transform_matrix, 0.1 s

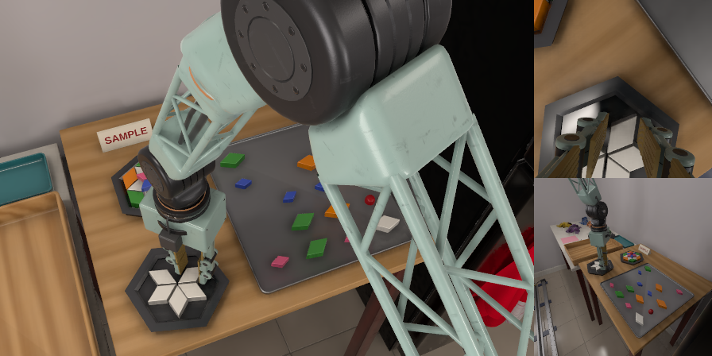R 687 230 44, 0 0 -100, -71 -70 0, 40. Camera 184 319 1026, 53 -25 -81, -38 -92 4
matrix: 0.704 -0.710 0.004 0.687 -0.710 -0.704 0.000 0.230 0.003 -0.003 -1.000 0.044; gripper: 0.040

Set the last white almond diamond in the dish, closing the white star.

matrix: 0.698 -0.716 -0.004 0.687 -0.716 -0.698 0.002 0.227 -0.004 0.001 -1.000 0.053
